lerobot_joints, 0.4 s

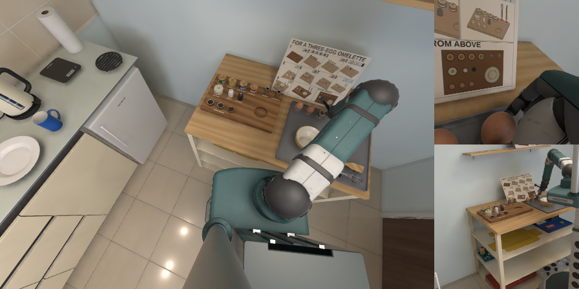R joints 39 68 82 -12 34, 611 -402 899, 34 16 -93, 42 -91 0, 23, tips 15 19 124, 15 69 125, 7 44 69. Torso joints 800. Base. Camera -2 178 1727, 39 4 -92, 10 -100 0
{"j1.pos": 38.7, "j2.pos": 68.1, "j3.pos": 81.9, "j4.pos": -12.3, "j5.pos": 34.0, "grip.pos": 24, "thumb_x.pos": 15.0, "thumb_y.pos": 18.7, "thumb_z.pos": 124.2, "index_x.pos": 14.7, "index_y.pos": 69.2, "index_z.pos": 125.0, "middle_x.pos": 6.7, "middle_y.pos": 44.0, "middle_z.pos": 68.9, "t1.pos": 799.6, "forward.pos": 0.0, "left.pos": 0.0, "turn_left.pos": 0.0}

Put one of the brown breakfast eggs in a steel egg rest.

{"j1.pos": 38.7, "j2.pos": 65.9, "j3.pos": 83.4, "j4.pos": -11.6, "j5.pos": 34.0, "grip.pos": 8, "thumb_x.pos": 15.3, "thumb_y.pos": 30.2, "thumb_z.pos": 122.2, "index_x.pos": 16.1, "index_y.pos": 58.6, "index_z.pos": 122.4, "middle_x.pos": 6.7, "middle_y.pos": 44.0, "middle_z.pos": 65.0, "t1.pos": 799.7, "forward.pos": 0.0, "left.pos": 0.0, "turn_left.pos": 0.0}
